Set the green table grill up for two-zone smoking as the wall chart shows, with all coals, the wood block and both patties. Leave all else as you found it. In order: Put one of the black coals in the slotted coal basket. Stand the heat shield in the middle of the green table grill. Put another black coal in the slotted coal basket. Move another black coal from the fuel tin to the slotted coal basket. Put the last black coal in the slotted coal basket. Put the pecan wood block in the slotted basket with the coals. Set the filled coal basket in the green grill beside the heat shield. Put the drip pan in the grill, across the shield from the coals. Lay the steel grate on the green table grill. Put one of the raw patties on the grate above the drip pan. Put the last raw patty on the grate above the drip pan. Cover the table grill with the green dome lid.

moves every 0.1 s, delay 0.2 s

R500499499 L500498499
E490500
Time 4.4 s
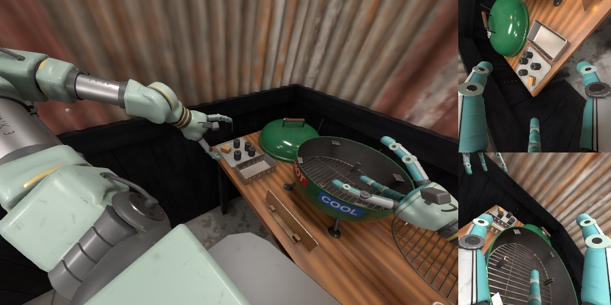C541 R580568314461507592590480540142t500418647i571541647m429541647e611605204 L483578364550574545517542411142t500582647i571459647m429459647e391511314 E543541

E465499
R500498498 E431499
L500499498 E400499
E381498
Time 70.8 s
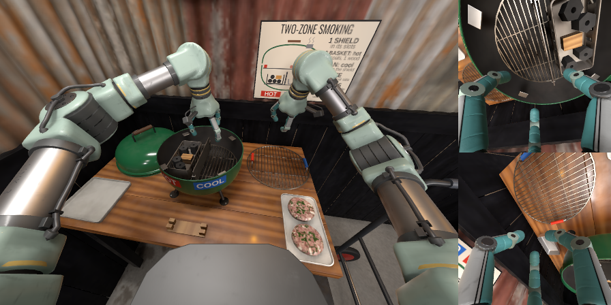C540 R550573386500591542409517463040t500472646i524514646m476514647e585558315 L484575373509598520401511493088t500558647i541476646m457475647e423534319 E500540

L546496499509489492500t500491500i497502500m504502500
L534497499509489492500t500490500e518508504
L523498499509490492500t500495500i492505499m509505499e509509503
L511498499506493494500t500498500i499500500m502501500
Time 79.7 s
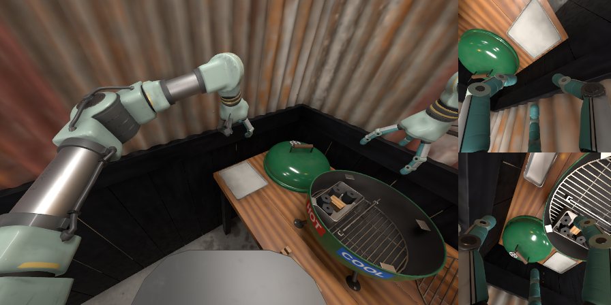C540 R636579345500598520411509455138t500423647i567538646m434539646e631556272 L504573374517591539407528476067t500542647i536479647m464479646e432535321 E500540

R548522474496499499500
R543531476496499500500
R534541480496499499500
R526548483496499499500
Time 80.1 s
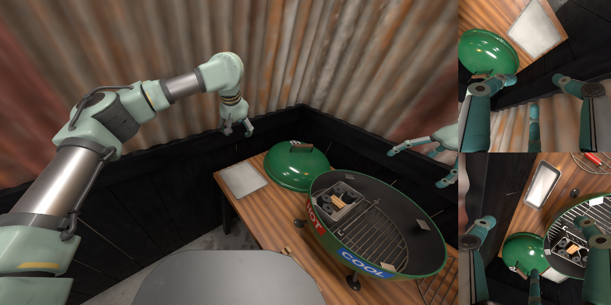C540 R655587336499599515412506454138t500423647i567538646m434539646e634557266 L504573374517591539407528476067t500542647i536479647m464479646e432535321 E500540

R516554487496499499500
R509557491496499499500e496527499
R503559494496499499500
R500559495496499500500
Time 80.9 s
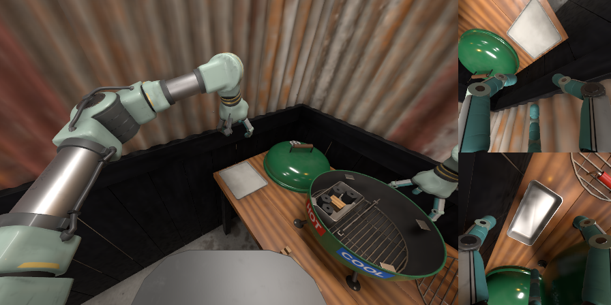C540 R663629329499600503413501451138t500423647i567538646m434539646e632574264 L504573374517591539407528476067t500542647i536479647m464479646e431535321 E500540

R498512498498499499500
hold
hold
hold
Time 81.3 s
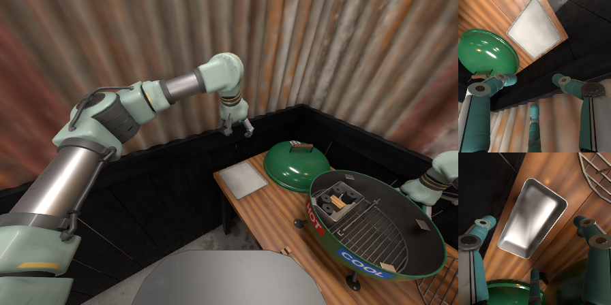C540 R663637329500600500413500450138t500423647i567538646m434539646e630578265 L504573374517591539407528476067t500542647i536479647m464479646e431535321 E500540

hold
R499498499
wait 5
R497498498
R496497498
hold
R498498499
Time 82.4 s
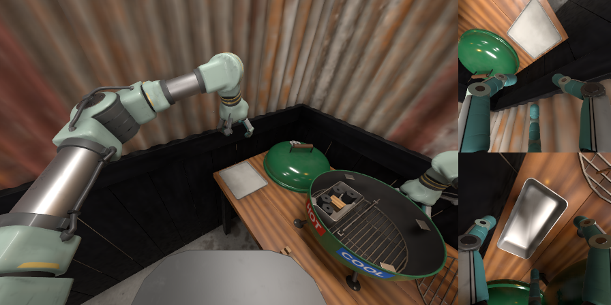C540 R663637329500600500413500450138t500423647i567538646m434539646e630578265 L504573374517591539407528476067t500542647i536479647m464479646e431535321 E500540

hold
hold
R498499499
R499505498
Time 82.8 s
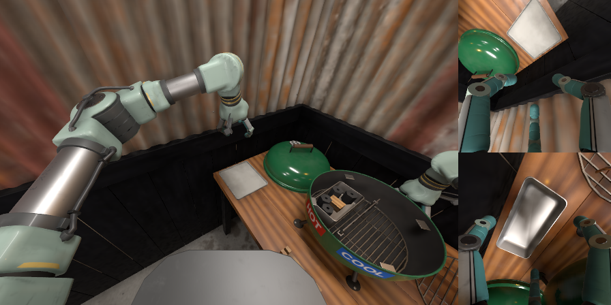C540 R663637329500600500413500450138t500423647i567538646m434539646e630578265 L504573374517591539407528476067t500542647i536479647m464479646e431535321 E500540

R499512498
R500517498
R499519499
R499518499500500500500
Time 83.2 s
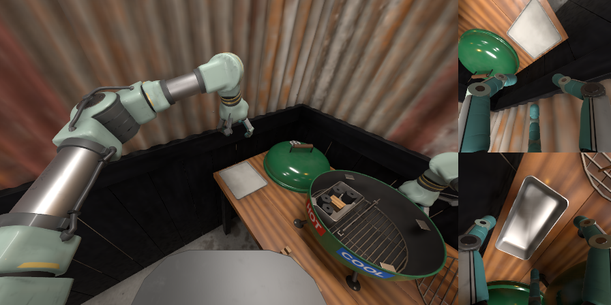C540 R663640329500600500413500450138t500423647i567538646m434539646e629579266 L504573374517591539407528476067t500542647i536479647m464479646e432535321 E500540

R498517499t500504500i496498500m504497500
R499514498t500512500i489494500m511494500
R499511498i489494500m511494500
R499506498t500508500i489494500m510494500
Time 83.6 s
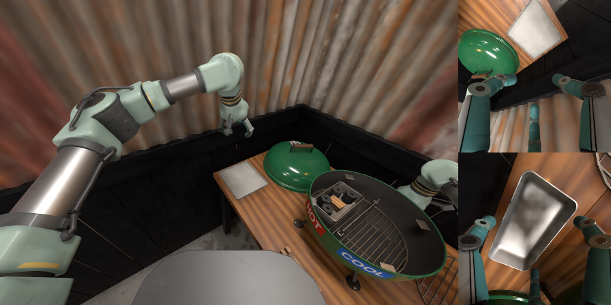C540 R663648329500600500413500450132t500426647i564537646m436537647e627582267 L504573374517591539407528476067t500542647i536479647m464479646e431535321 E500540

R498502498t500493500i489493500m510493500
Ri489493500m511493500
Ri489493500m511493500
Ri489493500m510493500
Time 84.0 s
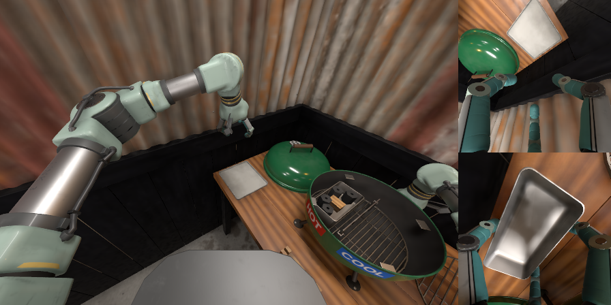C540 R663651329500600500413500450111t500428647i551531646m449530646e627583268 L504573374517591539407528476067t500542647i536479647m464479646e432535321 E500540

Ri490493500m510493500
Rt500507501i500498500m501499500
Rt500517502i494495500m506495500
Rt500523502i487491498m513491498
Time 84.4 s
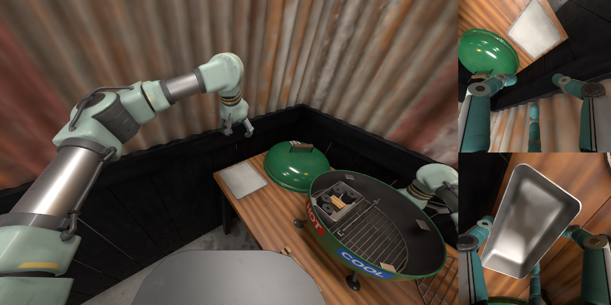C540 R663651329500600500413500450101t500422646i541525647m459525647e627583268 L504573374517591539407528476067t500542647i536479647m464479646e432535321 E500540

Rt500525502i481486496m519486496
hold
hold
hold
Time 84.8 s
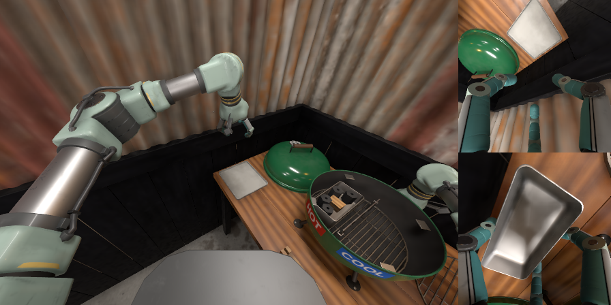C540 R663651329500600500413500450093t500429646i536529646m464528646e627583268 L504573374517591539407528476067t500542647i536479647m464479646e431535321 E500540

R499489499
R499478499
R499463499
R498452498
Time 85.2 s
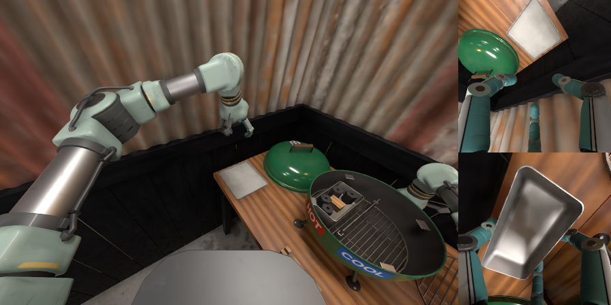C540 R663648329500600500413500450091t500429646i535529646m466529646e627582267 L504573374517591539407528476067t500542647i536479647m464479646e431535321 E500540

R499442498
R499437498
R499435499
R499435498
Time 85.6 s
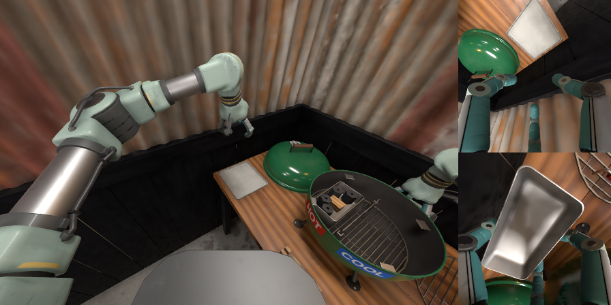C540 R663628329500600500413500450091t500429646i534529646m466529646e631574265 L504573374517591539407528476067t500542647i536479647m464479646e431535321 E500540

R498436498
R497437497500502500500
R490445494500507500500
R483456491500514500500
